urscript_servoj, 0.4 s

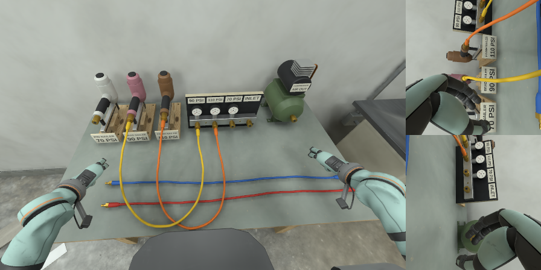R joints -24 43 12 122 54 -39 -28, 371 -430 124, 52 -35 -78, 76 60 24, 27, tips 13 20 105, 20 59 105, 5 59 105. L joints -21 31 0 137 27 -58 -4, 356 328 133, 48 40 -78, -81 54 -23, 26, tips 12 -20 105, 20 -59 105, 6 -59 106. Torso joints 338. Base. Head -3 49. Camera 88 -5 642, 62 -3 -78, -5 -100 0
servoj([-0.4182, 0.7592, 0.2097, 2.1215, 0.9376, -0.6812, -0.4941]) # right
rq_move(171) # right
set_thumb([0.013, 0.020, 0.105]) # right
set_index([0.020, 0.059, 0.105]) # right
set_middle([0.005, 0.059, 0.105]) # right
servoj([-0.3697, 0.5442, -0.0074, 2.3892, 0.4666, -1.0150, -0.0720]) # left
rq_move(172) # left
set_thumb([0.012, -0.020, 0.105]) # left
set_index([0.020, -0.059, 0.105]) # left
set_middle([0.006, -0.059, 0.106]) # left
set_torso([0.338])
set_base([0.000, 0.000, 0.0000])
set_head([-0.0534, 0.8552])

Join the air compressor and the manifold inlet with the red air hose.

servoj([-0.4742, 0.6778, 0.3562, 2.0302, 0.8622, -0.7277, -0.4015]) # right
rq_move(172) # right
set_middle([0.006, 0.060, 0.105]) # right
servoj([-0.4579, 0.2891, -0.0308, 2.3996, 0.2050, -1.1019, 0.0175]) # left
set_middle([0.006, -0.059, 0.105]) # left
set_torso([0.339])
set_head([-0.0511, 0.8545])
